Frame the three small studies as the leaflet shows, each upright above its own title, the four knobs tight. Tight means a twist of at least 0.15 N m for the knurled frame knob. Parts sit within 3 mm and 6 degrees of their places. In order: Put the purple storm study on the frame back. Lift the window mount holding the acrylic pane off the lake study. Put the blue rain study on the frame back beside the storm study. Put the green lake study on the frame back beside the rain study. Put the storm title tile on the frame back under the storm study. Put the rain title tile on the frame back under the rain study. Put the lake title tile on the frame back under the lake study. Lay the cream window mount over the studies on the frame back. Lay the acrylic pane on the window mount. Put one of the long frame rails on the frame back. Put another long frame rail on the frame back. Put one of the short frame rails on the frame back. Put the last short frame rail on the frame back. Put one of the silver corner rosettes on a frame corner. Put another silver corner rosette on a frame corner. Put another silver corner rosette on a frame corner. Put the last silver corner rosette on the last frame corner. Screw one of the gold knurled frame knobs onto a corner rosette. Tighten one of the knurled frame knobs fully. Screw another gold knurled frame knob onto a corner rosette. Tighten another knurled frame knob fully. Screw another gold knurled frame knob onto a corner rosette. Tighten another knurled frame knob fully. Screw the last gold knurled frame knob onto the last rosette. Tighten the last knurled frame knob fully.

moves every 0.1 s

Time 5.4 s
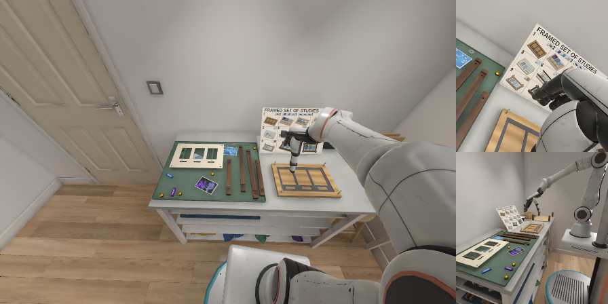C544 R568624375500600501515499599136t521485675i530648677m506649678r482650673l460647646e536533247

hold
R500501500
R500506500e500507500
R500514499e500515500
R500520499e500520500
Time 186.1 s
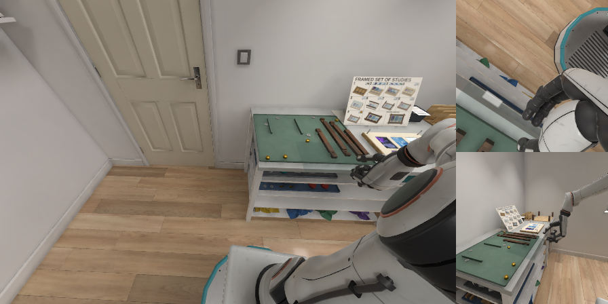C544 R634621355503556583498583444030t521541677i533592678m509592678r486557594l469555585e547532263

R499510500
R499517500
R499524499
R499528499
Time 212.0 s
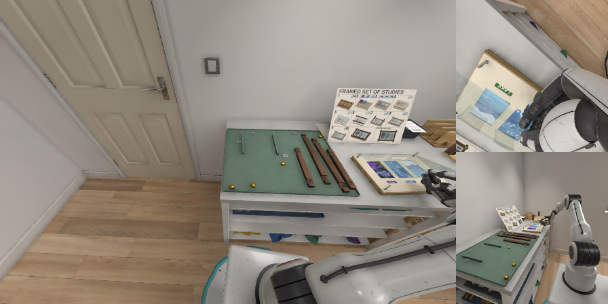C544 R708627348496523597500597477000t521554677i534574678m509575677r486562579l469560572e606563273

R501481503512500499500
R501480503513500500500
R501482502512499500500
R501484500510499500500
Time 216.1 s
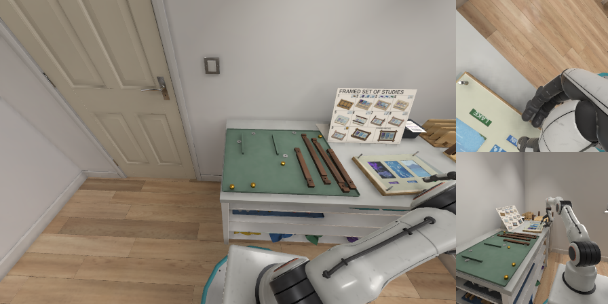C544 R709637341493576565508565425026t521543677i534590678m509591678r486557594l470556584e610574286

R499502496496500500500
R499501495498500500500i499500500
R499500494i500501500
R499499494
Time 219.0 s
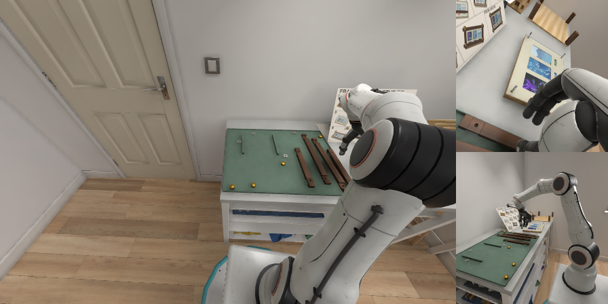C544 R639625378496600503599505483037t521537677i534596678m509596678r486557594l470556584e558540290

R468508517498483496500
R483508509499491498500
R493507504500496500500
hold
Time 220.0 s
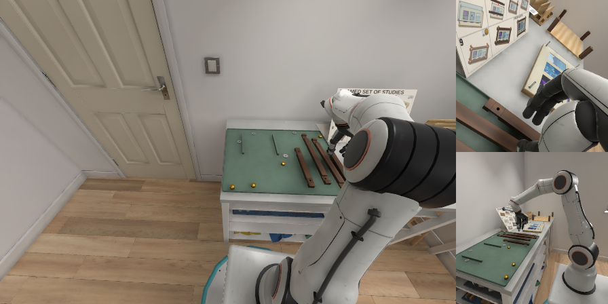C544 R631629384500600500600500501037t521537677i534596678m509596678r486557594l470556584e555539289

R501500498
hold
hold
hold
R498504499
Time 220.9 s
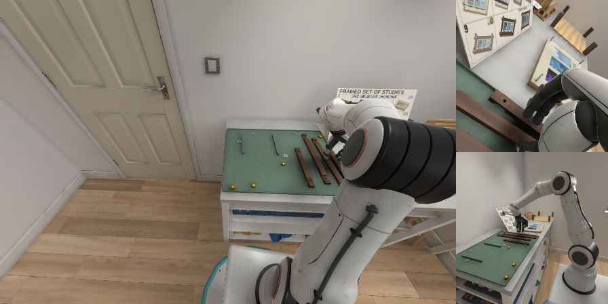C544 R629639384500600500600500501037t521537677i534596678m509596678r486557594l470556584e555539291

R497520499
R499513499
R498511498500500500500t500504500i500500501m500498500
Rt500510500i500494501m500493501
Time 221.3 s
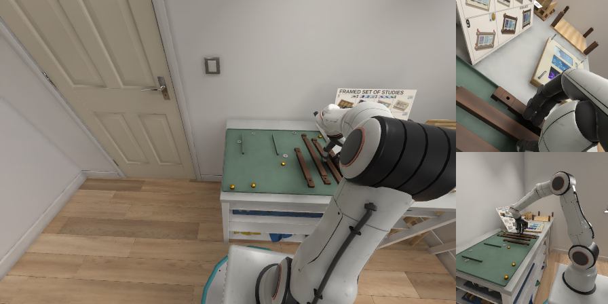C544 R629642384502600501600498501032t521540677i533593677m509593677r486557594l470556584e555540292

Rt500512500i500492501m500490501
Rt500505500i501492501m500496501
Rt500499500i501497501m500497501
Rt501507498i500499499m500499500r500500499
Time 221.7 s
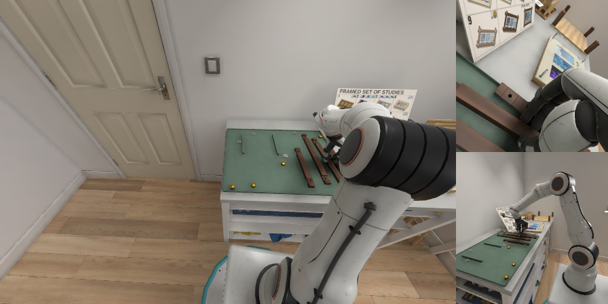C544 R629643384501600501600499501019t521545677i534585678m509584677r486557594l470556584e555540292

Ri499500499r500500497l500500498
R499502499
R500498499r500500497l500500498
R500488499l501500498
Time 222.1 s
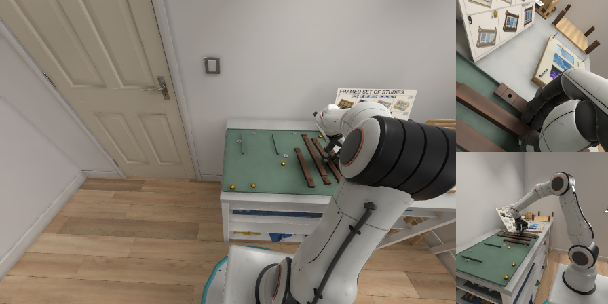C544 R628642384500600500600500501015t522549676i533586678m509585678r486557591l469556582e555540292

R501476498i500497499m500497499
R501466499t500503499r500501499
R500463499t500503499m500498499r500501498l500501499
R499470499t499497501i500499501m500500501r500500504l500500504
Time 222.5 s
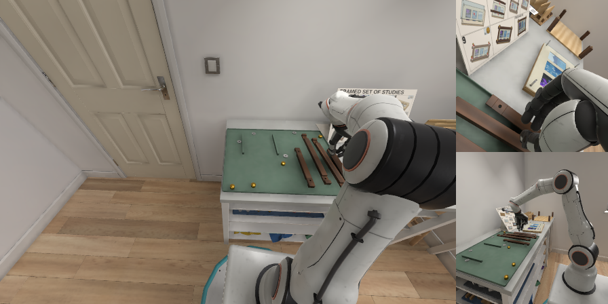C544 R629628384500600501600500501007t522554675i533584677m509582676r486558589l470556580e554538288

R500480500t500505499i499499500m500498499r500499502l500500502
R500491500t501516495i499493498m499492497r499500498l500500499
Rt500498500i500501500m500500501r499500501l500500501
Rt500501500i500498500m500499500r499500500l501500500
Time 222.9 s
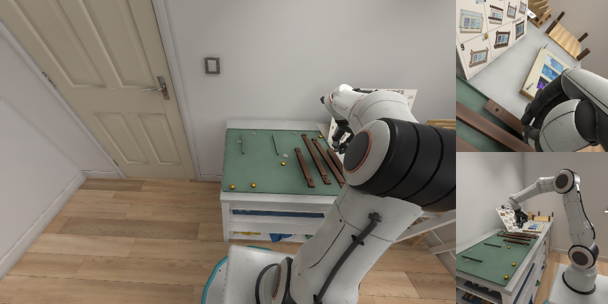C544 R629625384500600500600500501000t522559673i533581677m509580676r486557591l469556583e553538287

Rt499488504i501503502m501505503r500500503l500500502
Rm500503501r500500502l501500502
hold
R500503499t500493501i500505500m500506500
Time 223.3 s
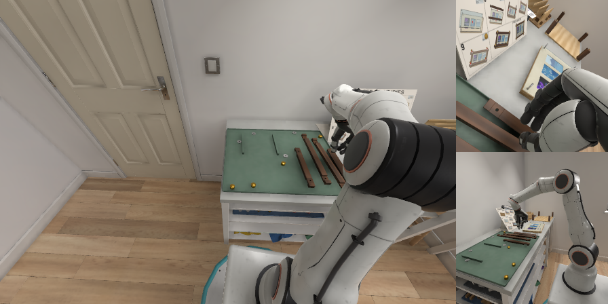C544 R629625384500600500600500501011t521550676i534583678m509583678r486557594l470556585e553538287

R499511499t500489500i500511500m500511500
R499514499500501500500t500488500i500512500m500512500
R500508499
hold
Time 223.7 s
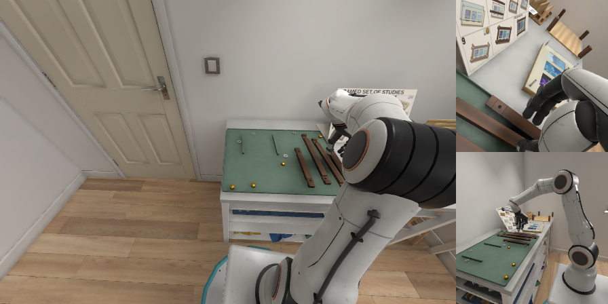C544 R628629384500600500600500500035t521539676i534595678m509595678r486557594l470556585e554538289

R500499499
hold
R499502499
R500507499
R500515499500499500500
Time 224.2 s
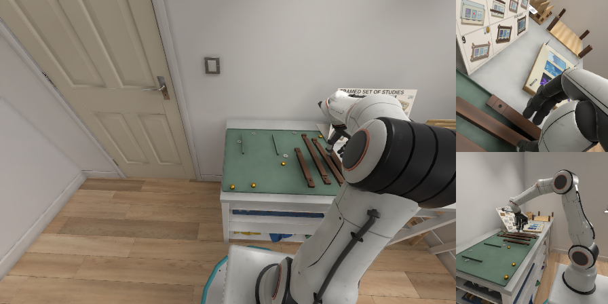C544 R629631384500600500600500500037t521538676i534596678m509596678r486557594l470556585e554539289

R501523499
R501525499
R500523499
R499517499
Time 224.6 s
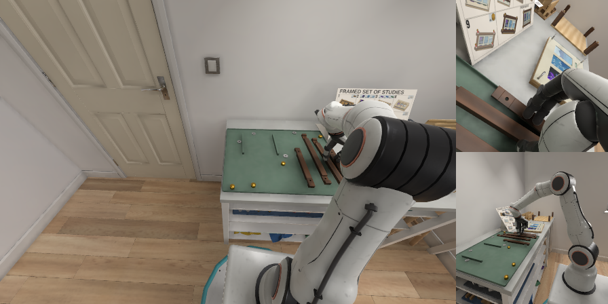C544 R629640384500600500600500501037t521538676i534596678m509596678r486557594l470556585e555540292

R499511499
R499511498t500505500i501498501m500497501
Rt500511500i501493501m500492501
R500510498t500511500i501493501m500491501
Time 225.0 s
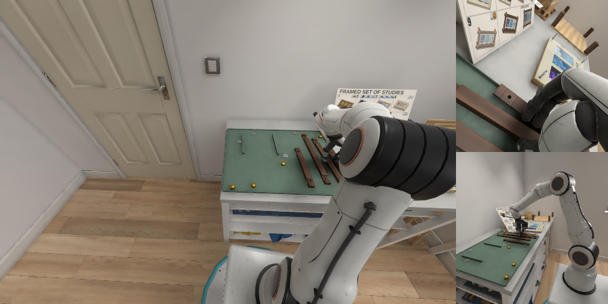C544 R629643384501600500600499501024t521542677i534589678m509588676r486557594l470556585e556540292

Rt501508498i499498499m500500501r500500499l500500499
Rt501505498i499501499m500503500r500500498l500500498
Rr500500497l500500497
R500502498
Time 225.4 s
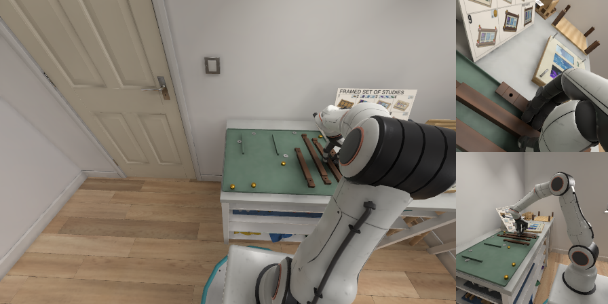C544 R629643384501600500600499501021t521544676i533587677m508586676r486557592l470556583e556540293

R500499498r500501498
R501492499
R501482499i500498500m500500501l501500499
R501471499t500503499
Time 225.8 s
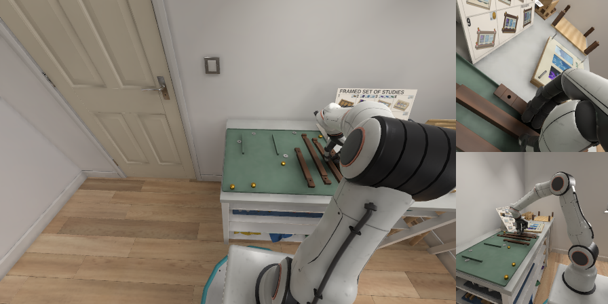C544 R629640384500600500600500501018t522548675i533587677m509588677r486558590l470556582e555540291

R500463499t500503500m500499500r500500499
R500465499t499497502i500501501m500500501r500499504l500500503
R499474499t499499502i500498501m500497501
R500485500t500500501i500497501m500496501
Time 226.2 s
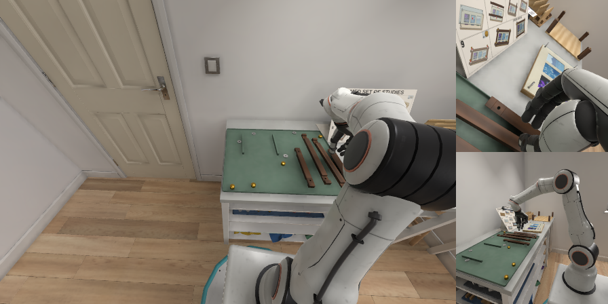C544 R629627384500600500600500501018t521548676i533587678m509587678r486557592l470556583e554538288

R500493500t501511497i500495498m500495498r500500499l501500500
Rt502525492i498488496m500489495r500500496l501500496
Rt500499500i501500500m501500500r500500501l500500501
Ri501503502m500503502r500500502
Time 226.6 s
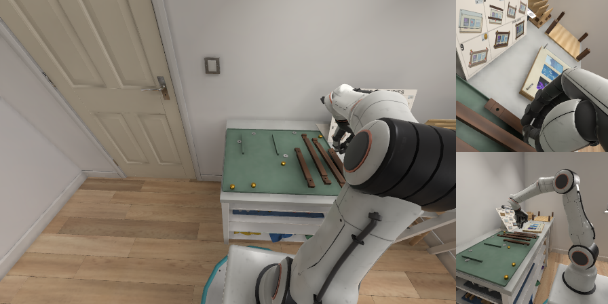C544 R629625384500600500600500501000t522562673i533579676m509578675r486557591l470556582e553538287

R500503499t499482504i501510502m500511503l500500502
R500511499t500484502i500513501m500513501
R500515499t500487500i500512500m500511500l501500500
hold
